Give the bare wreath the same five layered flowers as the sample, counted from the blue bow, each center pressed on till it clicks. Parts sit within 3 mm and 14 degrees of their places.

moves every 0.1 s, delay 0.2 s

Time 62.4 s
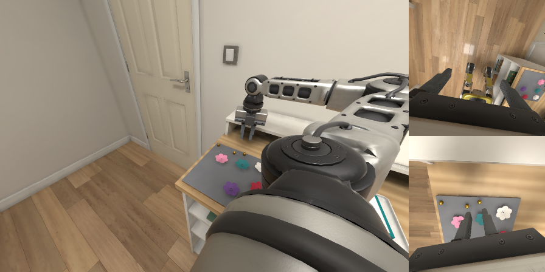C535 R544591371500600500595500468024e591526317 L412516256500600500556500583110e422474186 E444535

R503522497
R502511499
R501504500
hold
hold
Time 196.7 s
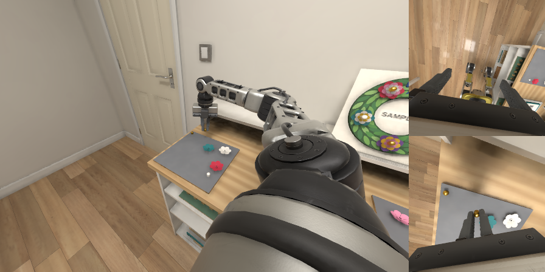C535 R501594398500600500600500492012e552542347 L412516256500600500556500583110e422474186 E444535

B474500500
B469500500
B465500500
B461500500
B456500500
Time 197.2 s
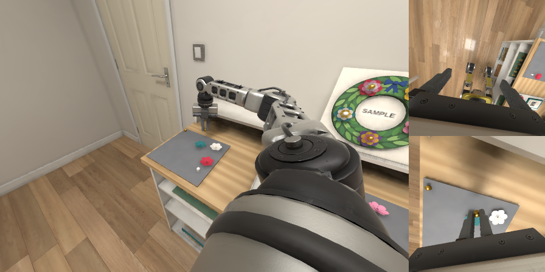C535 R501594398500600500600500492012e550542348 L412516256500600500556500583110e421474187 E444535

B452500500
B448500500
B444500500
B441500500
B438500500
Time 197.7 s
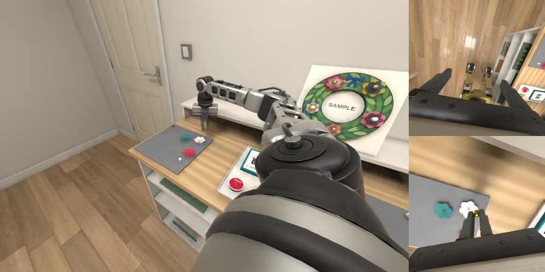C535 R501594398500600500600500492012e552542347 L412516256500600500556500583110e422474186 E444535

B435500500
B432500500
B430500500
B429500500
B427500500
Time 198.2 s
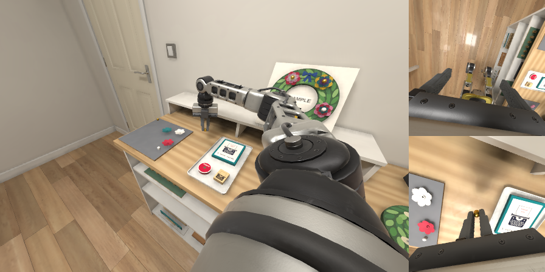C535 R501594398500600500600500492012e549542349 L412516256500600500556500583110e419474188 E444535

B426500500
B425500500
B425500499
B425500499
B425500500
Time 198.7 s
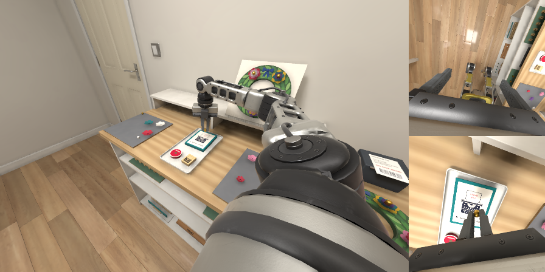C535 R501594398500600500600500492012e552542347 L412516256500600500556500583110e422474186 E444535

B426500500
B427500500
B429500500
B430500500
B432500500
